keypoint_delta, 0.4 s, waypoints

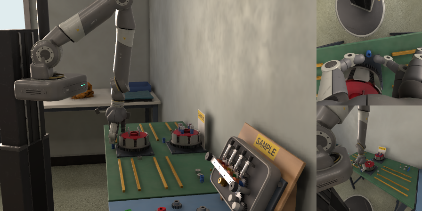R -219 558 1719, -14 99 1, 5 0 100, 22, tips 0 -24 158, 30 124 157, 0 21 160, -30 123 159. Base. Camera 594, 0 22 98, 100 1 0

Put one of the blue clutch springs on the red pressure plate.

R499512500502500495502500505t500500500i500501500m500500500r500502498
